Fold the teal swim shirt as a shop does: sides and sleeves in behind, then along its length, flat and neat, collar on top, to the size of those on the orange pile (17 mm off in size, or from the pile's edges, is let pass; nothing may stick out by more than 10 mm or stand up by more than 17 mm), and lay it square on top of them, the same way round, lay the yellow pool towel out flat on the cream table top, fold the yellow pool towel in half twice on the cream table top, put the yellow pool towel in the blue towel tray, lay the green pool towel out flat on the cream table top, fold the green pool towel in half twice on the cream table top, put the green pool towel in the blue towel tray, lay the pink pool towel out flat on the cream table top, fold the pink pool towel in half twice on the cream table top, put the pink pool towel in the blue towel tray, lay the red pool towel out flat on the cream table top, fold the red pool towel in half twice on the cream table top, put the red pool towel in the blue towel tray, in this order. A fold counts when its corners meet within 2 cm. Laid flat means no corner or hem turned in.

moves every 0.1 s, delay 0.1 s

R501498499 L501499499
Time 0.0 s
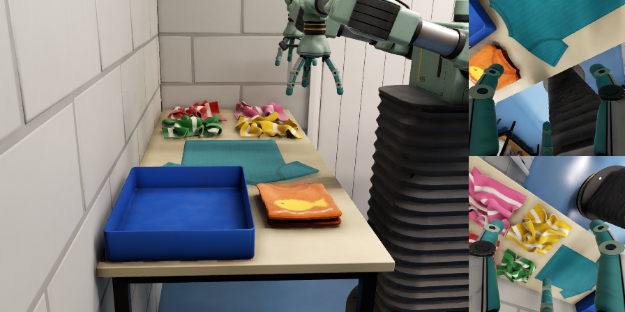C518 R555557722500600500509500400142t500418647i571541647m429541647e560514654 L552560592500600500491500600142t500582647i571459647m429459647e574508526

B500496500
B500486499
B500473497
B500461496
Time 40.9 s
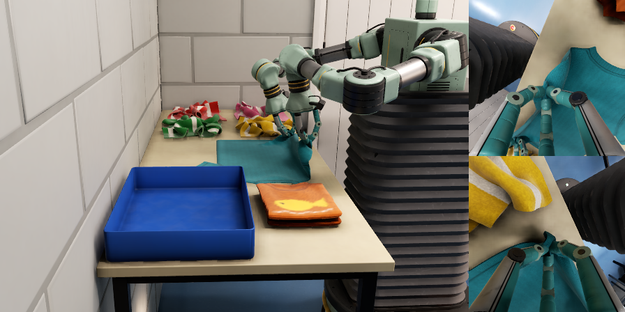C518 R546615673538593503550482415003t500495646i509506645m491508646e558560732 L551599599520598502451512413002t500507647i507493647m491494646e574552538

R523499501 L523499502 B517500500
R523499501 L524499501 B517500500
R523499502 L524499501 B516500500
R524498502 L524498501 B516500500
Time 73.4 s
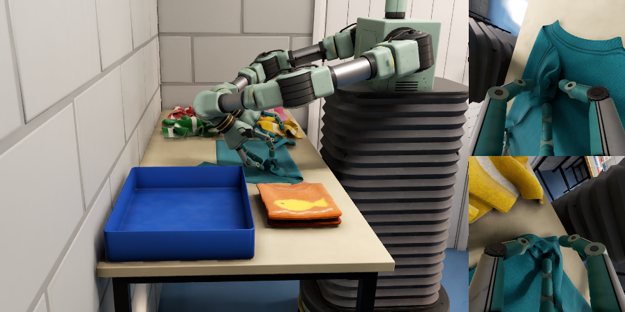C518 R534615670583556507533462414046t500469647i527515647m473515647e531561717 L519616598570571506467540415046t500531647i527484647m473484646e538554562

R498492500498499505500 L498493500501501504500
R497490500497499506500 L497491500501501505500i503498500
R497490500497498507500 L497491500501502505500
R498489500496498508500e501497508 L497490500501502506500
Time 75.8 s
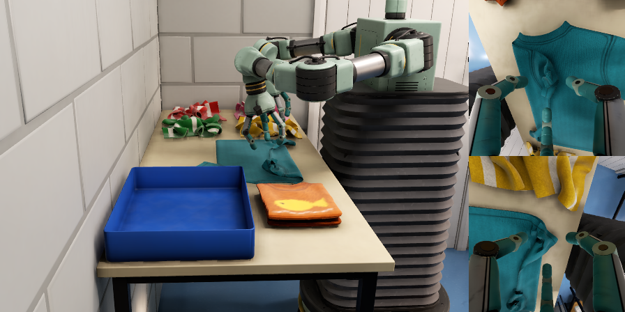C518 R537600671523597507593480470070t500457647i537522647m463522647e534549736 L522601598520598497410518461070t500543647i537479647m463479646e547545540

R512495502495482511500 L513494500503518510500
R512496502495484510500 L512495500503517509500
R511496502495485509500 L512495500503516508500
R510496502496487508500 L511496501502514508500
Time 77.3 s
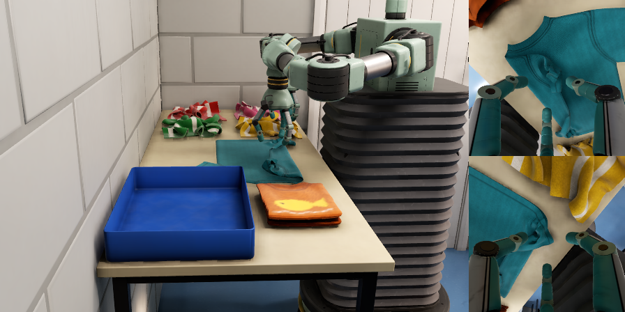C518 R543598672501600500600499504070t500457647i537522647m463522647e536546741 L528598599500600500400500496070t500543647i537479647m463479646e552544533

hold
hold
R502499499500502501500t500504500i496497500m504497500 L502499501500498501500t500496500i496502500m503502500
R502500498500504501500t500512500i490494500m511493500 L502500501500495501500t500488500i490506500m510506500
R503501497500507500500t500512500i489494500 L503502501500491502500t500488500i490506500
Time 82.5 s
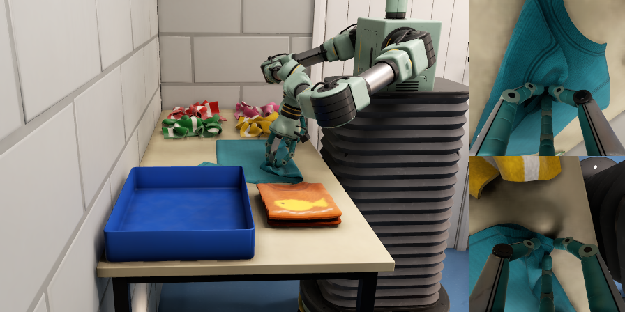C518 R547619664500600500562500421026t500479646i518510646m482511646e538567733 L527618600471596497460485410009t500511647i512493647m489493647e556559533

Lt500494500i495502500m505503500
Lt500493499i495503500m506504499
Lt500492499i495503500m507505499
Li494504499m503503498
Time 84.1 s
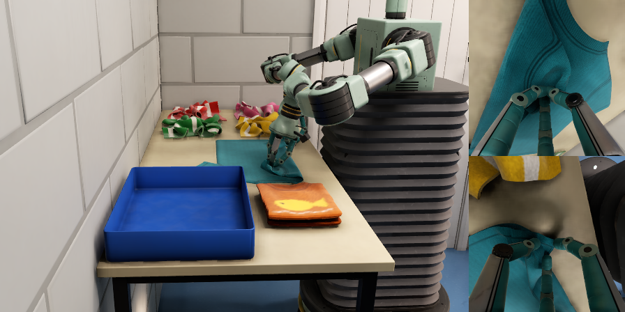C518 R547619664500600500562500421026t500479646i518510646m482511646e538567733 L527618601471596497460485410000t500505648i505497648m496494647e555557534

hold
hold
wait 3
R501500500
R501501500
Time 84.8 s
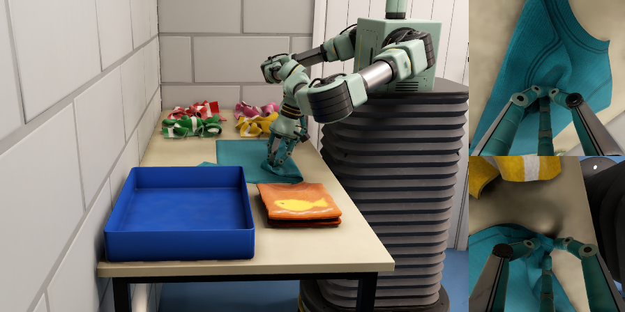C518 R547619664500600500562500421026t500479646i518510646m482511646e538567733 L527618601471596497460485410000t500505648i505497648m496494647e554557534

R501502500
R501502501
R501502501
R501502501
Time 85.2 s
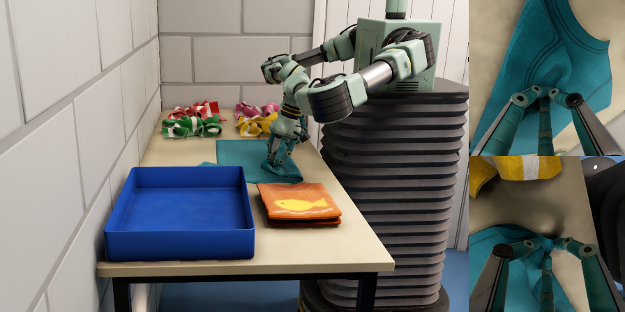C518 R547620664500600500562500421026t500479646i518510646m482511646e538567733 L527618602471596497460485410000t500505648i505497648m496494647e554557534

R501502500
R501502500
R501502500
hold
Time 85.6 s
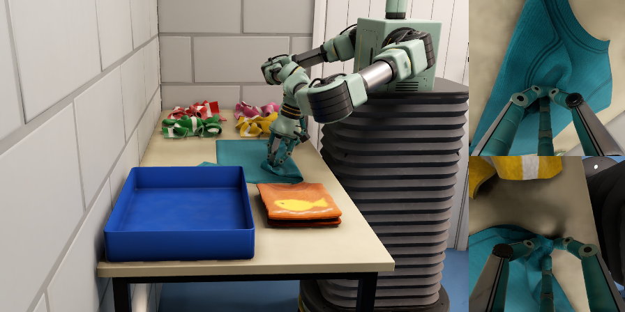C518 R547621664500600500562500421026t500479646i518510646m482511646e538568733 L527618602471596497460485410000t500505648i505497648m496494647e554557534

hold
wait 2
Rt500505500i496498500m504498500
R501500501
R501501501
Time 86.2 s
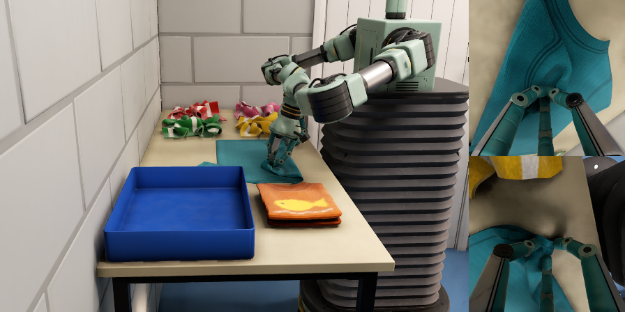C518 R547621664500600500562500421023t500481647i517509646m483510646e539568733 L527618602471596497460485410000t500505648i505497648m496494647e554557534

Rt500505500i496498500m504498500
Rt500505500i496498500m504498500
R501501500m504498500
Rt500505500i496498500m504497500
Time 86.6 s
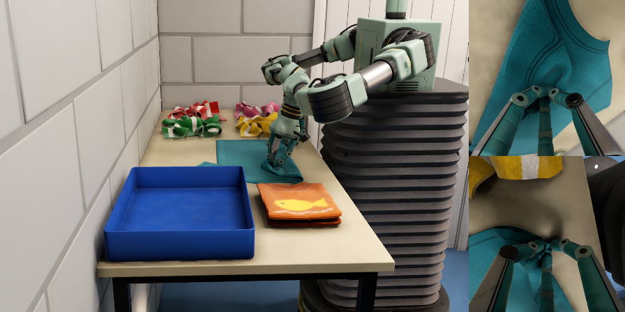C518 R547621664500600500562500421012t500487646i512507646m487508646e539568733 L527618601471596497460485410000t500505648i505497648m496494647e554557534

Rt500505500i496498500m504497500
Ri496498500m504497500
Rt500505500i496498500m504497500
Rt500501500i495497500m505497500
Rt500500499m501499499
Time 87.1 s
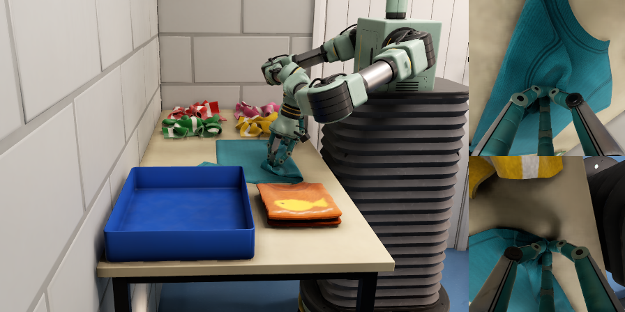C518 R547621664500600500562500421006t500490647i509506647m490506647e539568733 L527618601471596497460485410000t500505648i505497648m496494647e554557534

R501501501i494496499
Rt500514493i485491490m516491490
Rt500527484i471484475m531483476 L501499501
Rt500536474i462478458m540477460
hold
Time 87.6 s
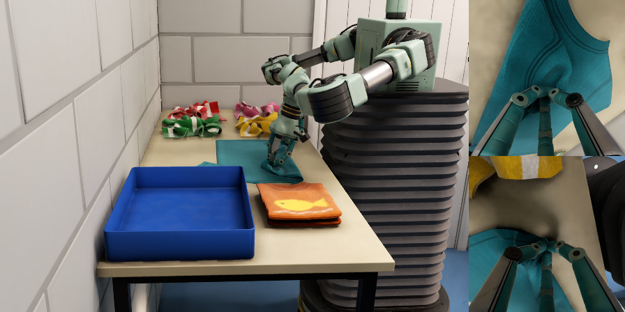C518 R547621664500600500562500421003t500491647i508505647m491505647e539568733 L527618601471596497460485410000t500505648i505497648m496494647e554557534

hold
Ri462478459
hold
R501501500
hold
hold
L501499500
hold
hold
hold
hold
R501501501
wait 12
R501497502500501500500 L501496501500500498500
R501493503 L501492501501500497500
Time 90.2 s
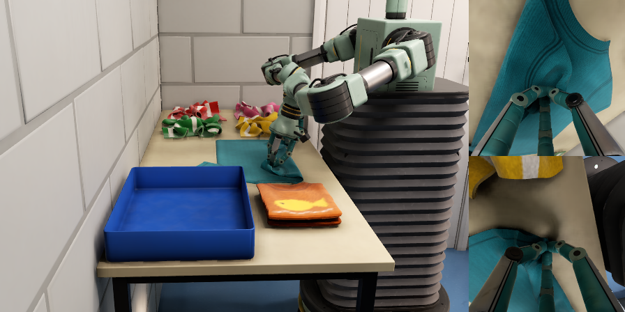C518 R547621664500600500562500421002t500491647i507505647m492505646e539568733 L527619601471596497460485410000t500505648i505497648m496494647e554557534

R501488505500501501500 L501487501501500495500
R501484508 L502484500501500493500
R500483511 L503482500500500492500
R500483515 L503481500501500491500
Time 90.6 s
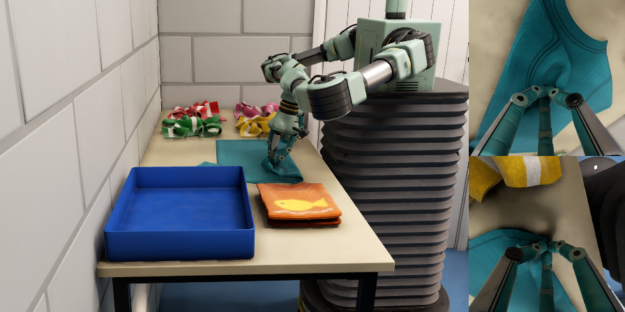C518 R547618666500600500561500421002t500491647i507505647m492505646e538566734 L528615602477597498459488410000t500505648i505497648m496494647e554555534

R500485518 L503481501501500490500
R500487520 L503481500501500491500
R500490519 L503483501501500492500
R500493517 L503486501500500493500
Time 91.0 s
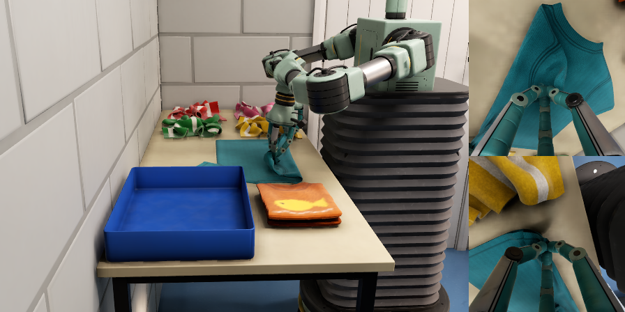C518 R547614671499600500561500421002t500491647i507505647m492505646e539563740 L529610602487599499458493409000t500505648i505497648m496494647e553551534

L502490501
R501497506
L501497500
hold
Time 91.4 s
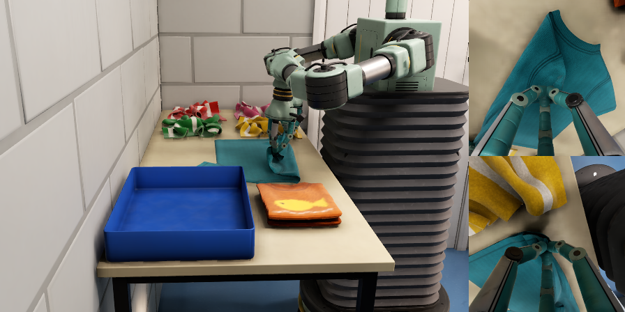C518 R547613675500600500561500421002t500492647i507505647m492505646e541561744 L529607602492600499458495409000t500505648i505497648m496494647e552549535

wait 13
R501498501 L504497501
L507494501
R501496502500501500500 L511491501501500499500
R501496502500502500500i462478460 L514488502
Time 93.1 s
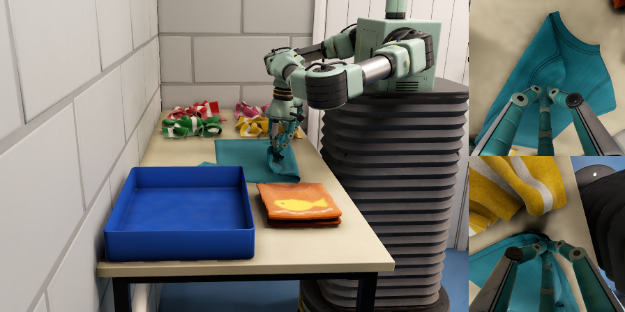C518 R547612675500600500561500421002t500492647i508504647m492505646e541561744 L530606602492600499458495409000t500505648i505497648m496494647e552549535

R501495503 L517486502500500498500
R501494503500502500500 L519485503500500498500
R500494503500502500500 L520484503500500497500
R500494503500503500500 L521483503500500497500
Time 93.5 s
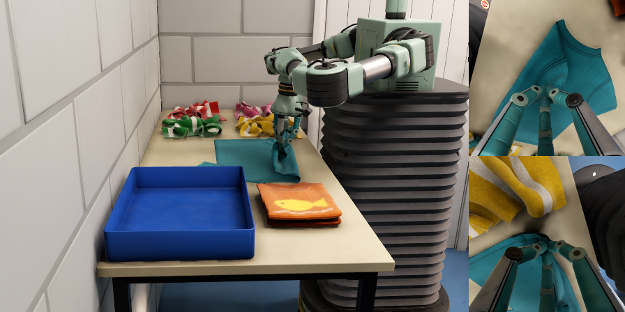C518 R547611676500600500560500420001t500492647i508504647m493505646e542560745 L534603602493600499458497409000t500505648i505497648m496494647e552547534

R500494503500503500500 L522483503500500497500
R501493503500503500500 L523482503500500497500
R501493503 L522483503
R501494503500502500500 L521483503500500497500
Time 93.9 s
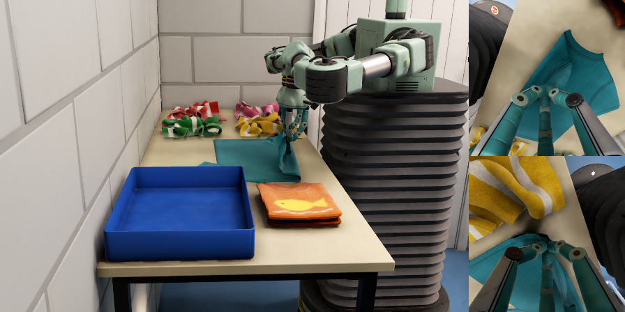C518 R546610677500600500557500418001t500492647i507504647m493505646e542559746 L541598603496600500458498409000t500505648i505497648m496494647e551545534

R501494503500502500500 L519485503
R501495503500502500500 L518486503m537524458
R501495503500502500500 L515488502500500498500
R501496502 L513490502
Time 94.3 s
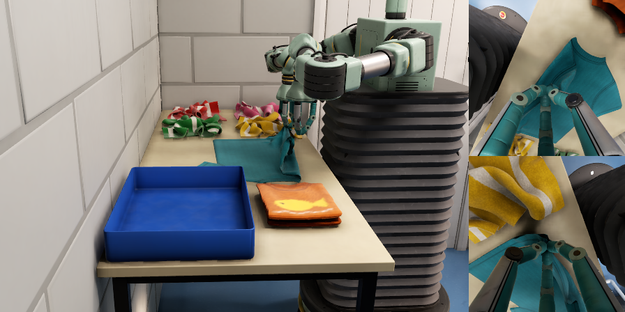C518 R546608678500600500555500417001t500492647i507504647m493505646e542558747 L547593604499600500458499409000t500504648i506497648m497495647e550543535

L509493501t500500499i497501499m499503500
R501498501
hold
Lt500496497i495502497m503504498
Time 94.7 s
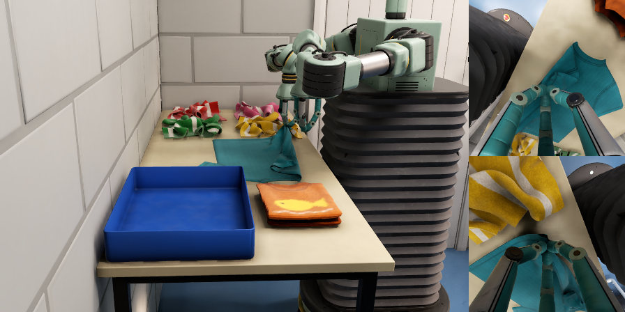C518 R546607678500600500554500416001t500492647i507504647m493505646e542558747 L550591605500600500458500409000t500507649i507497649m495495648e550542536

Lt500492496i491504495m507506496
Lt500491495i490505494m508507494
Li490505494m509507494
Lt500495497i495502497m504504497
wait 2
Lt500494497i493503496
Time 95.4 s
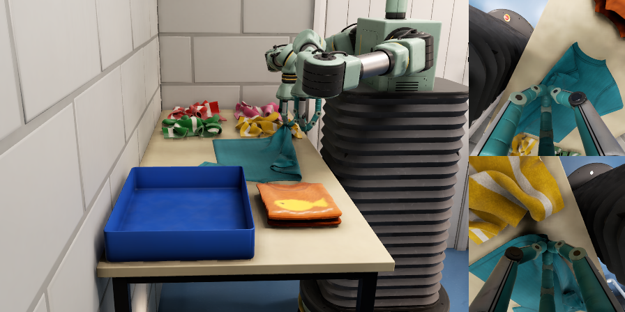C518 R546607678500600500554500416001t500492647i507504647m493505646e542558747 L550591605500600500458500409000t500508648i507497648m495495648e550542536

Lm505505496
hold
hold
hold
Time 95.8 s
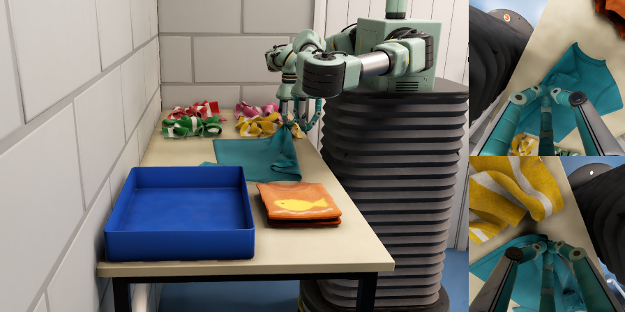C518 R546607678500600500554500416001t500492647i507504647m494506646e542558747 L550591605500600500458500409000t500507648i507497648m495496647e550542536

Lm505505497
hold
Rm536477462
hold
Lt500495497
Lm504505497
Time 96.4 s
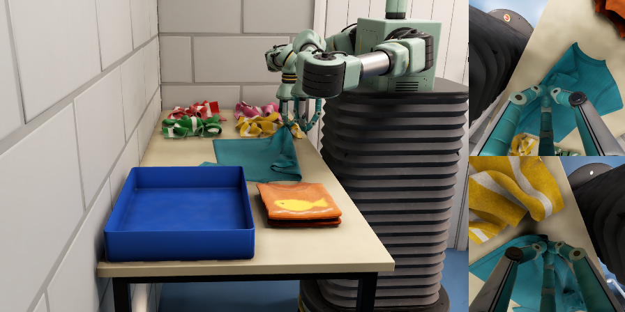C518 R546607678500600500554500416000t500492647i507505646m498507645e542558747 L550591605500600500458500409000t500507648i507497648m494496647e550542536

Rm529476465 Li494502496
Rm529476466
hold
Li494502497
hold
Rm528476466
hold
hold
Rm528476467
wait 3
Li495502497
L500499500500501500500t500496497m503504497
L498502500500504500500t500500498i499500498m499502498
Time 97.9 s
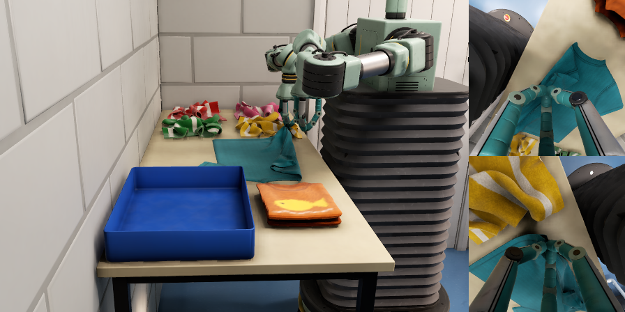C518 R546607678500600500554500416000t500492647i508503647m501507643e542558747 L550591605500600500458500409000t500508647i507497647m494496647e550542536

L495507501500509500500t500509499i507495499m491497499
L492512501500515500500t500515500i513492500m485494500
L489516502500519500500i513492501m486493501
L487519502501522500500i509495501m491495501
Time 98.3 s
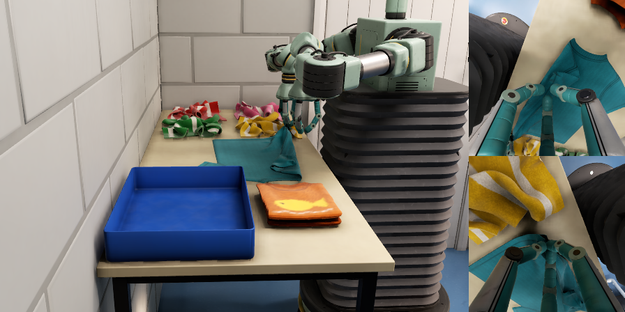C518 R546607678500600500554500416000t500492647i508503647m501507643e542558747 L548593605500600500448500414018t500518646i514492646m485493646e550542536

L486521502500523500500i503498500m497497500
L486523502500524501500
L486523502500523501500t500499500
L488524502500521501500m501500500
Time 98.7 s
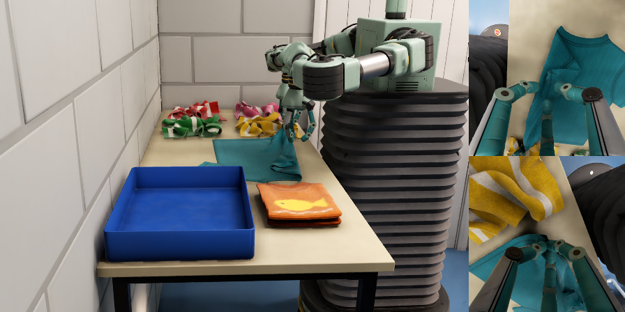C518 R546607678500600500554500416000t500492647i508503647m501507643e542558747 L544600605500600500429500430030t500523647i520489647m480489646e550544536

L490523501500518500500
L493523501500513500500
L496521501500509500500i499500500m501500500
L498520501
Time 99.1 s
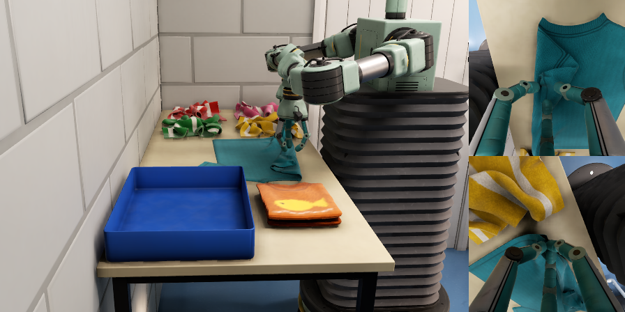C518 R546607678500600500554500416000t500492647i508503647m501507643e542558747 L540608606500600500417500445028t500522647i519489646m481489646e550546537

L499518500
L500516500
L501513500
L501511500
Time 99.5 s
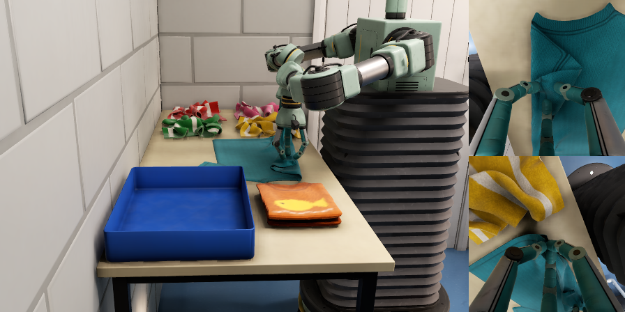C518 R546607678500600500554500416000t500492647i508503647m501507643e542558747 L540614606500600500415500447028t500522647i519489646m481489646e550550537

L501508500
L501505500
hold
hold
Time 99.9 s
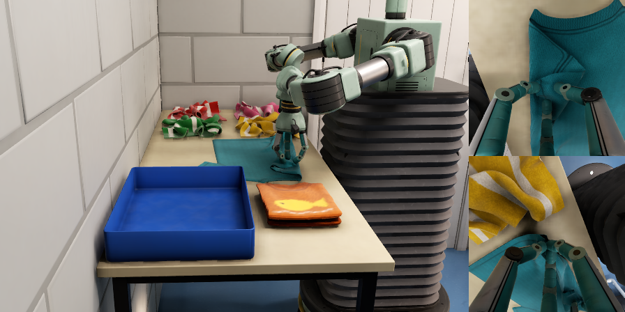C518 R546607678500600500554500416000t500492647i508503647m501507643e542558747 L540617606500600500415500447028t500522647i519489646m481489646e550552537

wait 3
L501500500
L501501500
L501502500
L501502500
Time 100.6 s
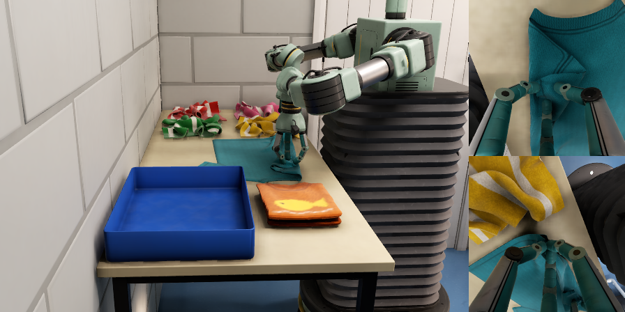C518 R546607678500600500554500416000t500492647i508503647m501507643e542558747 L540618606500600500415500447028t500522647i519489646m481489646e551553537

hold
L501501500
L501501500
L501502500
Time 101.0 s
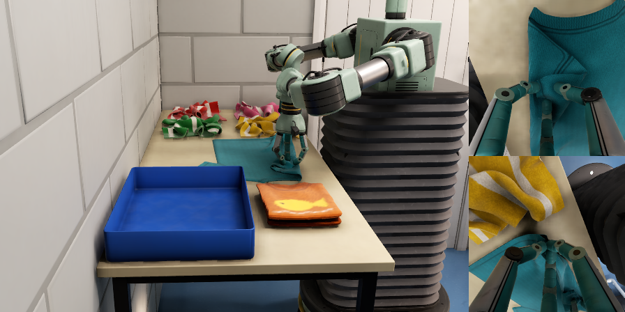C518 R546607678500600500554500416000t500492647i508503647m501507643e542558747 L540618606500600500415500447028t500522647i519489646m481489646e551553537

L501502500
L501502500
hold
L501501500
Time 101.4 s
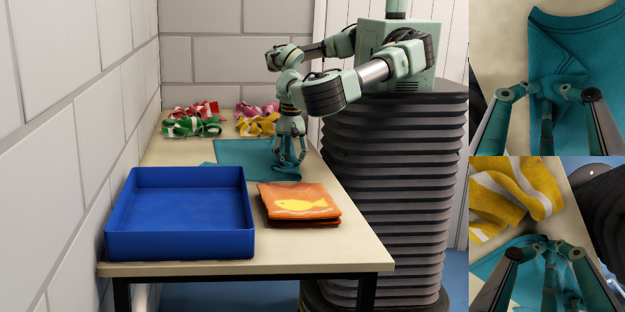C518 R546607678500600500554500416000t500492647i508503647m501507643e542558747 L540619606500600500415500447028t500522647i519489646m481489646e551554537

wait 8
L501500500
hold
hold
hold
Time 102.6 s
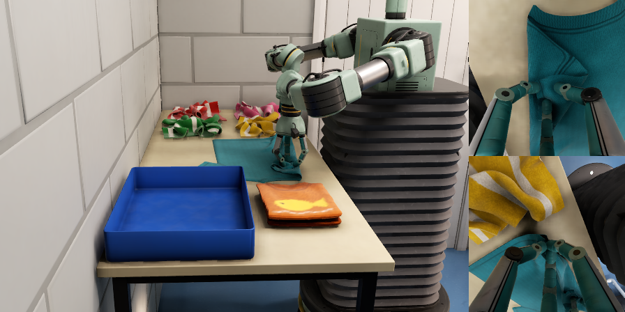C518 R546607678500600500554500416000t500492647i508503647m501507643e542558747 L540620606500600500415500447027t500522647i518489646m481489646e551554537

Lt500497500i499501500m502501500
Lt500495500i496502500m504502500
Lt500495500
Lt500495500i496502500m504502500
Lt500495500i496503500m504502500
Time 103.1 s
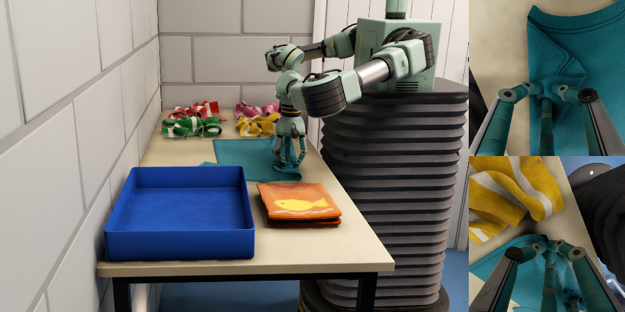C518 R546607678500600500554500416000t500492647i508503647m501507643e542558747 L540620606500600500415500447020t500517647i516491646m484491646e551554537

L501500500t500495500i496503500m504502500
Lt500495500i496503500m504503500
Lt500495500i496503500m504503500
Lt500494500i495502500m505503500
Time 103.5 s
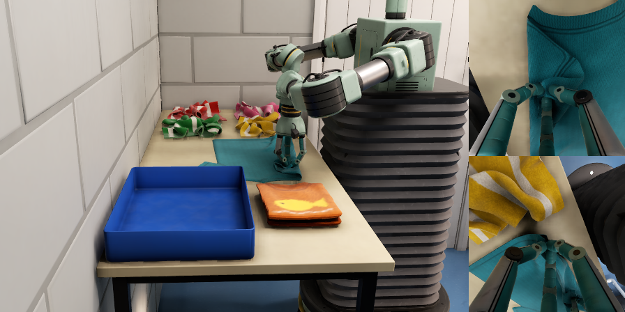C518 R546607678500600500554500416000t500492647i508503647m501507643e542558747 L540620606500600500415500447011t500512647i512493647m488493647e551554537

Lt500494500i495503500m505503500
Lt500493499i495503499m505503499
Lt500492499i494504499m506504499
Lt500497498i493504499m507504499
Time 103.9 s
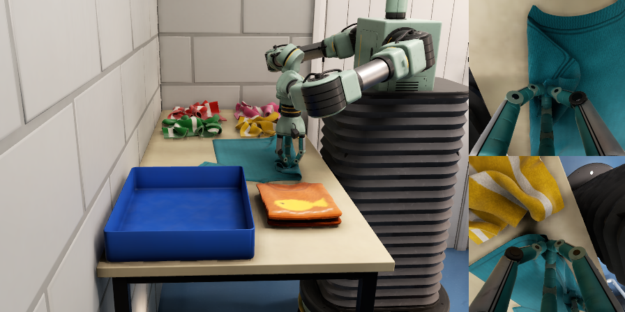C518 R546607678500600500554500416000t500492647i508503647m501507643e542558747 L540620606500600500415500447005t500509649i510494648m490494648e551554537

Lt500492496i492505496m508505496
Lt500477487i475515482m525515482
L501500500t500466477i463521465m536522465
Lt500462470i459524456m540524456
hold
Lt500463471
Li460524457m539524457
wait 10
L501496500
L502493500
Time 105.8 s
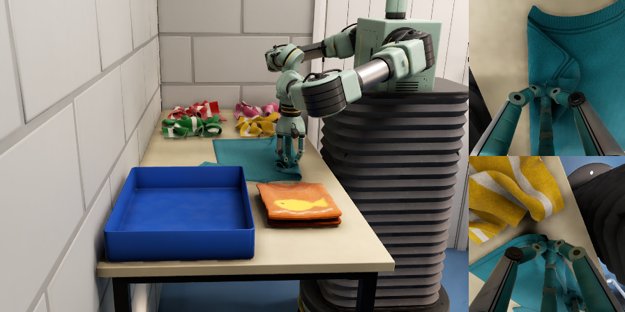C518 R546607678500600500554500416000t500492647i508503647m501507643e542558747 L540620606500600500415500447001t500507648i507495648m493494648e551554537

L502489499
L503486499
L503483499
L503483499
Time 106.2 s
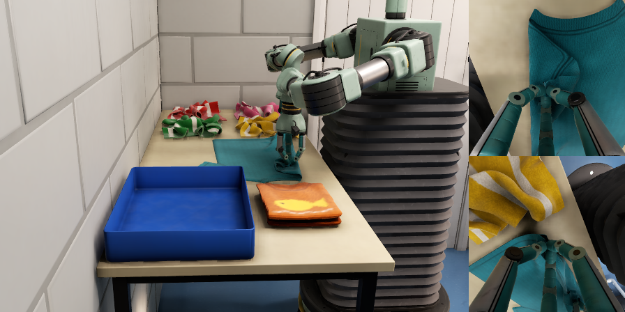C518 R546607678500600500554500416000t500492647i508503647m501507643e542558747 L540617606500600500415500447001t500507648i507495648m493494648e551553537

L502484499
L502486499
hold
hold
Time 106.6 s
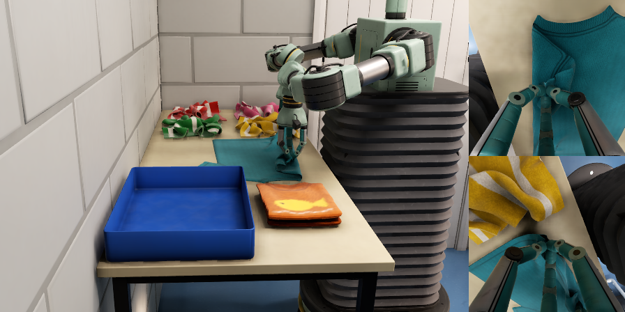C518 R546607678500600500554500416000t500492647i508503647m501507643e542558747 L540613605500600500415500447001t500507648i507495648m493494648e550550536

hold
hold
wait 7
L501495500501499500500
L502492500501498500500
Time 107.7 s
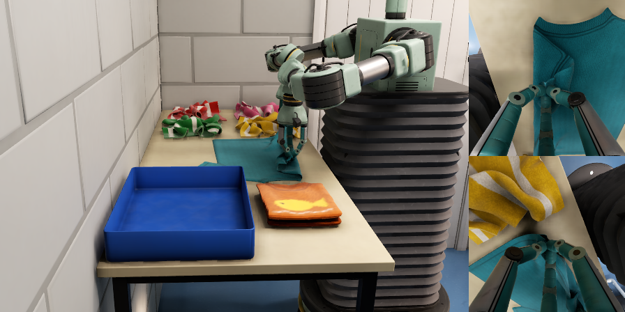C518 R546607678500600500554500416000t500492647i508503647m501507643e542558747 L541612605500600500415500447001t500507648i507495648m493494648e550549536

R501499501 L504488500500497500500
R500499502 L506485500500496500500
R500499503 L507482500500494501500
R500499503 L508480500500493500500
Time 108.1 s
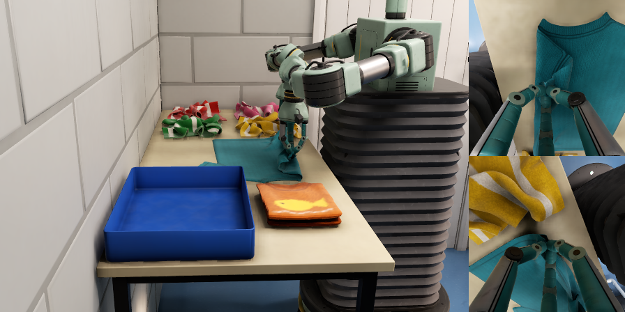C518 R546607679500600500554500416000t500492647i508503647m501507643e542558748 L542608605500600500417500444001t500507648i507495648m493494648e550548536

R500499503 L509479500500492500500
L510478500500491500500
R500499503 L512478499500491500500
R500500503 L513478500500490500500
